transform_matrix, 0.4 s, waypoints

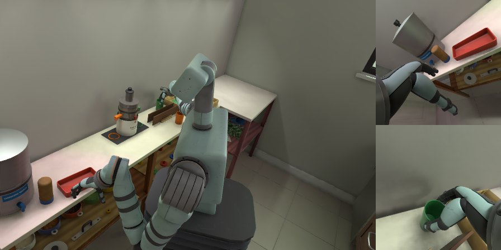R 351 -847 66, 36 10 -93, 26 -96 0, 49, tips 13 5 105, 18 66 106, 3 67 106. L 379 140 125, 0 0 -100, -100 0 0, 81, tips 13 10 103, 18 -89 104, 3 -89 105. Base. Camera 75 776 883, 3 -86 -50, -97 -14 19
right matrix: 0.896 0.262 0.357 0.351 0.243 -0.965 0.100 -0.847 0.371 -0.002 -0.929 0.066; gripper: 0.049; thumb: 0.013 0.005 0.105; index: 0.018 0.066 0.106; middle: 0.003 0.067 0.106
left matrix: 0.000 -1.000 -0.001 0.379 -1.000 0.000 0.004 0.140 -0.004 0.001 -1.000 0.125; gripper: 0.081; thumb: 0.013 0.010 0.103; index: 0.018 -0.089 0.104; middle: 0.003 -0.089 0.105
base: 0.000 0.000 0.000

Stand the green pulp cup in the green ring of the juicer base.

right matrix: 0.892 0.269 0.364 0.352 0.247 -0.963 0.106 -0.847 0.379 -0.005 -0.925 0.070; gripper: 0.032; thumb: 0.014 0.019 0.104; index: 0.018 0.059 0.104; middle: 0.003 0.062 0.104
left matrix: 0.000 -1.000 -0.001 0.380 -1.000 0.000 0.001 0.141 -0.001 0.001 -1.000 0.124
